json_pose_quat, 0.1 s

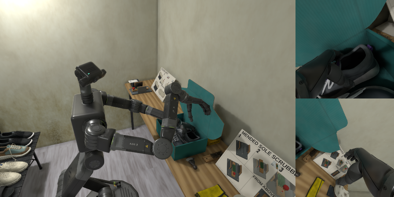R 581 -248 1212, 20 -41 -89, 98 7 18, 82, tips 15 -2 125, 21 95 125, 4 95 125, -12 96 121, -28 95 107. L 676 -33 869, 19 -12 -97, -98 -11 -18, 88, tips 17 4 125, 21 -101 125, 4 -97 125, -12 -98 122, -28 -102 103. Base. Camera 76 -922 1762, 26 84 -48, 95 -31 -2
{"right": {"position": [0.581, -0.248, 1.212], "rotation": [0.220, 0.676, 0.699, -0.082], "gripper": 0.082, "thumb": [0.015, -0.002, 0.125], "index": [0.021, 0.095, 0.125], "middle": [0.004, 0.095, 0.125], "ring": [-0.012, 0.096, 0.121], "little": [-0.028, 0.095, 0.107]}, "left": {"position": [0.676, -0.033, 0.869], "rotation": [0.020, -0.738, 0.666, -0.113], "gripper": 0.088, "thumb": [0.017, 0.004, 0.125], "index": [0.021, -0.101, 0.125], "middle": [0.004, -0.097, 0.125], "ring": [-0.012, -0.098, 0.122], "little": [-0.028, -0.102, 0.103]}, "base": [0.000, 0.000, 0.000]}

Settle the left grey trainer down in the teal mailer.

{"right": {"rotation": [0.221, 0.676, 0.699, -0.083], "middle": [0.004, 0.095, 0.126], "ring": [-0.012, 0.095, 0.122], "little": [-0.028, 0.097, 0.107]}, "left": {"position": [0.676, -0.034, 0.869], "gripper": 0.090, "thumb": [0.015, 0.005, 0.125], "index": [0.021, -0.102, 0.126], "middle": [0.004, -0.098, 0.125], "ring": [-0.012, -0.099, 0.121], "little": [-0.028, -0.099, 0.105]}}
